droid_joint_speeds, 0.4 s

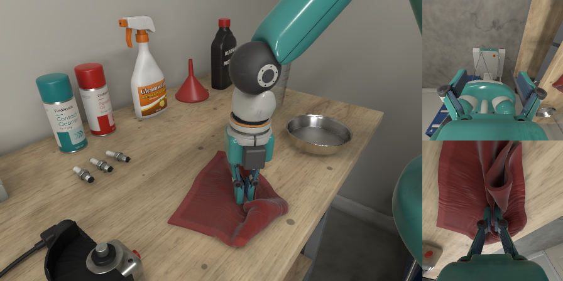R joints 42 9 113 -21 46 -74, 320 -488 18, 0 -1 -100, -72 70 -1, 5. L joints -37 46 53 -16 93 37, 504 -44 203, 0 0 -100, 0 -100 0, 96. Torso joints 517. Camera 653 -290 370, -66 -54 -53, -63 78 -1

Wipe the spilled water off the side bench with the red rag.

[0.36, -0.13, 0.09, 0.11, -0.07, -0.42, 1.00, 0.00, 0.01, -0.01, 0.00, 0.00, 0.00, 0.00, 0.000]
